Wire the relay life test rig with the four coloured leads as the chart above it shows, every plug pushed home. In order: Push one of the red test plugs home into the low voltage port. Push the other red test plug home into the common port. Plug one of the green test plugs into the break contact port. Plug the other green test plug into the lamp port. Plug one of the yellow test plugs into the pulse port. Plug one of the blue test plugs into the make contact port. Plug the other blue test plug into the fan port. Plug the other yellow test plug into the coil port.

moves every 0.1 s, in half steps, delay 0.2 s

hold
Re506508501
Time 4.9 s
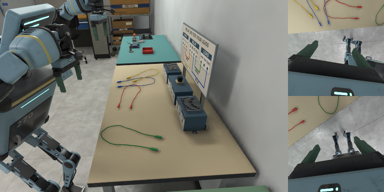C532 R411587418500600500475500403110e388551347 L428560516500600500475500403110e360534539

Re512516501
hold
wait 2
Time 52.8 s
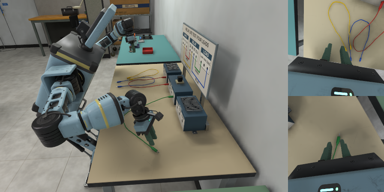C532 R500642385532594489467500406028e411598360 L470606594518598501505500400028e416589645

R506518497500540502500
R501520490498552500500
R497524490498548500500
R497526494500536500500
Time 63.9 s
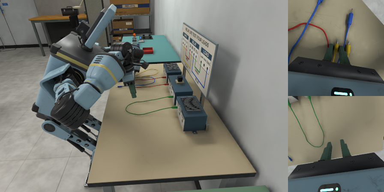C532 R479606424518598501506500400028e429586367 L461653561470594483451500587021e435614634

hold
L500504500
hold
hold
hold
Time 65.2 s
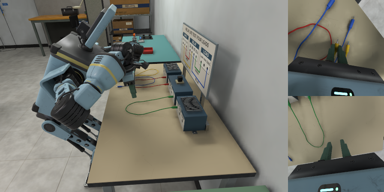C532 R479606424518598501506500400028e429586367 L463644559473594479439500579011e437611633

L567470461498404500500e513484491
L574478468498402500500e513486491
L581484477500402500500
L584492489500404500500
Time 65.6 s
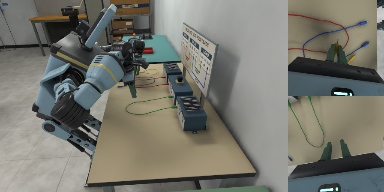C532 R479606424518598501506500400028e428585367 L476637550491594467403500524011e440607631

L583496499500402498500
L579502511500400498500
L576506523500402500500e516490486
L571510534500402500500e514488487
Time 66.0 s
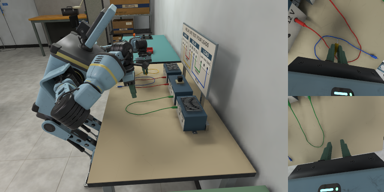C532 R479606424518598501506500400028e428585367 L496636549519594471416500445011e445604627

L562512541500404500500
L553514546502408498500
L545518543502420498500
L541522533500442500500
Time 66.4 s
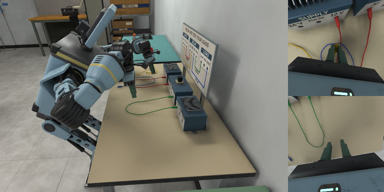C532 R479606424518598501506500400028e428585367 L509638556532594488466499406011e447603625

L538524522500464500500
L529522511500482500500
L520516504
L510508499
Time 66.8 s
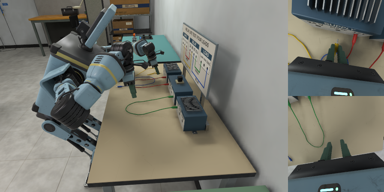C532 R479606424518598501506500400028e428585367 L518643562534594501504500400011e451604621

hold
hold
hold
L504502504500500496500
L507502507501500494500
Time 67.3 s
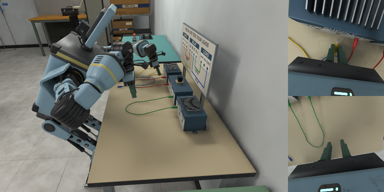C532 R479606424518598501506500400028e428585367 L520644562534594502505500400011e452605620

L509502505
L510500501
L510500499
L510500499
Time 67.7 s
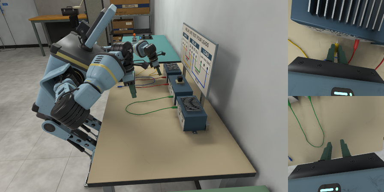C532 R479606424518598501506500400028e428585367 L521645563536593502505500400011e451606620

L512500501
L514498502
L516498500e507492493
L520500502
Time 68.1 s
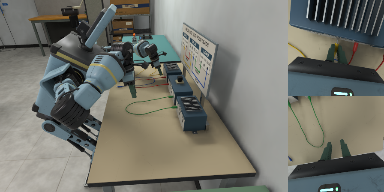C532 R479606424518598501506500400028e428585367 L523645563536593502505500400011e452606619

L524500501
L526500501
L526500503
hold
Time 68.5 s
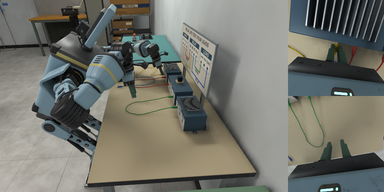C532 R478606424518598501506500400028e429586367 L526644563535594502505500400011e454605617

L510500501500500496500
L502500500500500498500
L498500500
L496500500
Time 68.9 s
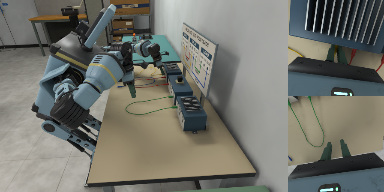C532 R479606424518598501506500400028e429586367 L527644563534594502504501400011e454605616

L496500500500500500500
hold
hold
R499500488500504500500 L496500500500500502517
R501500472500506500500 L494498499
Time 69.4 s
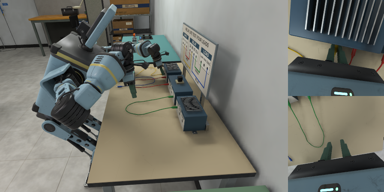C532 R479606424518598501506500400028e429586367 L527644563535594502504500400011e454605617

R501500456500510500500 L488488499
R502502448500514502500 L484476498
R501502456500512502500 L473468489500508500500
R501502472500508500500 L463466476500520500500
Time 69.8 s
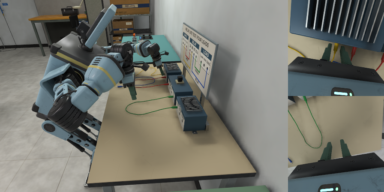C532 R479606419518598500501500400028e425587365 L526643563534594502504500400028e454605617

L453470452500542500500
R500500496 L445478431500566500500e498490504
L438488423500582500500e498494504
Re496494500 L430494422500592502500e500502498
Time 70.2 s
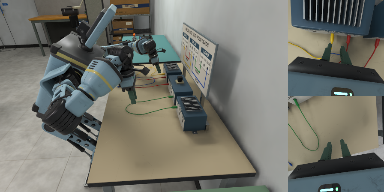C532 R479606412517599499494500400028e422589364 L518636557535594496487500401028e452602619

L424496425500596502500e502508496
L419498432500596500500e502510496
L412502442500596500500e505512493
L409502451500598502500e505510494
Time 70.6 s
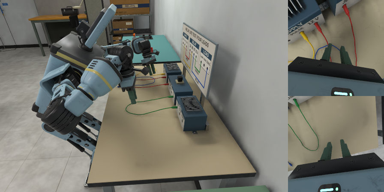C532 R480606412517599499494500400028e422588364 L503634541524594476429501430028e452602619

L406502463500598502500
L404502475500598502500
L405504487500598500500
L404504497500600500500
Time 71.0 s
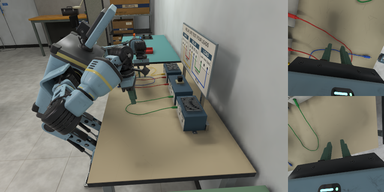C532 R480606412517599499494500400028e422588364 L480635530499594466400501505028e454605617

L407504505502600502500e510508487
L414506512502600502500e512506481
L420508517500596500500e512510479
L428512514500584500500e512500483
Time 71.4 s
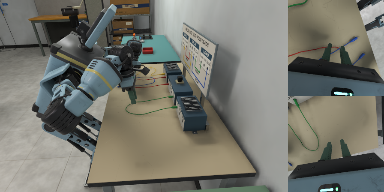C532 R480606412517599499494500400028e422588364 L462635529478594474424500565028e455607615

L441518505500562500500e512488483
L452522497502538502500e512494481
L472524495502518502500
L491522495
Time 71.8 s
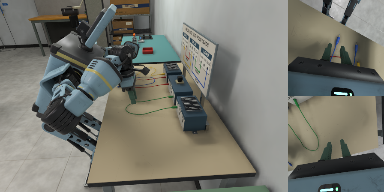C532 R480606412517599499494500400028e422588364 L446638532468594492477501597028e458607611

L498514498
L498504500
hold
hold
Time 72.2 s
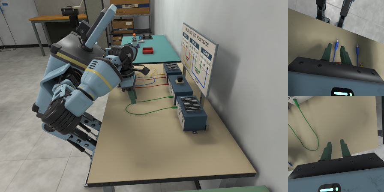C532 R480606412517599499494500400028e422588364 L442642531466594495485500599028e459609609

L498510502
L498522504
L498534504500502500500
L496540504
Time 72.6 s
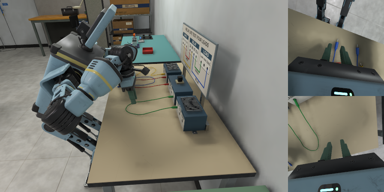C532 R480606412517599499494500400028e422588364 L442643531466594495484500599028e458609610

L498536502
L500528500
L502518500
L500510500
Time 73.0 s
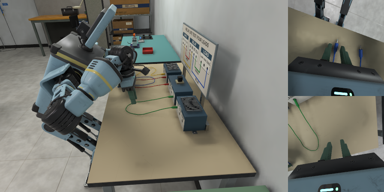C532 R480606412517599499494500400028e422588364 L441651532466594495485500599028e457614611

L500504500
L500504500500500500472
hold
hold
